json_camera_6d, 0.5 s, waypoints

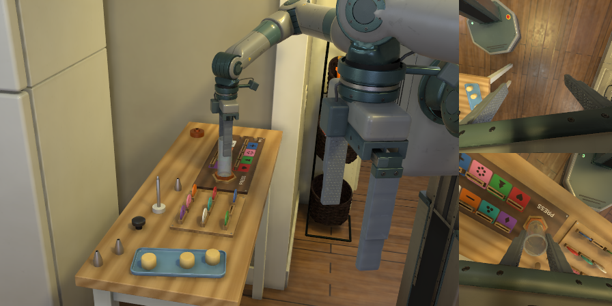R -14 -13 1528, -3 90 43, 22 42 -88, 43. L 144 86 612, -3 90 43, 11 43 -90, 128. Base. Camera 1548, 3 -91 -42
{"right": {"position": [-0.014, -0.013, 1.528], "rotation": [0.974, -0.071, 0.215, 0.224, 0.421, -0.879], "gripper": 0.043}, "left": {"position": [0.144, 0.086, 0.612], "rotation": [0.993, -0.024, 0.115, 0.115, 0.426, -0.897], "gripper": 0.128}, "base": [0.000, 0.000, 0.000]}

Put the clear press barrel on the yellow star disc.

{"right": {"position": [-0.012, -0.009, 1.530], "rotation": [0.590, 0.353, -0.726, -0.807, 0.233, -0.542], "gripper": 0.033}, "left": {"position": [0.143, 0.086, 0.613], "rotation": [0.993, -0.024, 0.115, 0.115, 0.425, -0.898], "gripper": 0.128}, "base": [0.000, 0.000, 0.001]}
